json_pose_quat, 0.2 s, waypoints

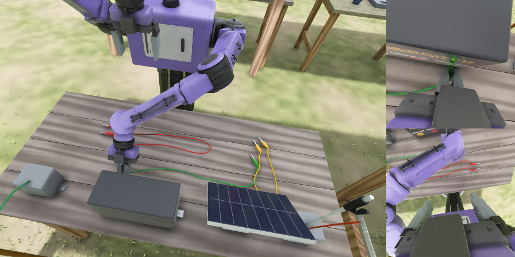R 357 -31 422, 0 0 -100, 0 -100 0, 94. L 592 -71 56, 52 0 -85, -1 -100 -1, 12. Base. Camera 864 178 772, -60 -3 -80, -14 99 6
{"right": {"position": [0.357, -0.031, 0.422], "rotation": [0.001, -1.000, 0.001, 0.000], "gripper": 0.094}, "left": {"position": [0.592, -0.071, 0.056], "rotation": [0.002, -0.963, 0.007, -0.270], "gripper": 0.012}, "base": [0.000, 0.000, 0.000]}

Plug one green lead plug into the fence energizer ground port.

{"left": {"position": [0.587, -0.072, 0.055], "rotation": [-0.001, -0.964, 0.008, -0.267], "gripper": 0.000}}
